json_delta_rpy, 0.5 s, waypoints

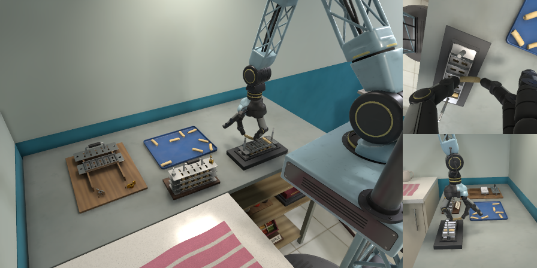R 535 -19 916, -1 0 -100, 98 20 -1, 46, tips 0 -35 176, 30 115 165, 0 34 178, -30 118 162. Base. Camera -162 745 1590, 67 -49 -56, -58 -82 1

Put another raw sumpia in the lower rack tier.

{"arm": {"position": {"x": -37.4, "y": -45.1, "z": -7.1}, "rotation": {"roll": -0.3, "pitch": -0.1, "yaw": -16.3}, "grip": 0.28, "thumb": {"thumb_x": 0.0, "thumb_y": 1.0, "thumb_z": -0.8}, "index": {"index_x": 0.0, "index_y": 5.3, "index_z": -5.1}, "middle": {"middle_x": 0.0, "middle_y": -2.0, "middle_z": -0.3}, "ring": {"ring_x": 0.0, "ring_y": -0.1, "ring_z": 0.1}}}
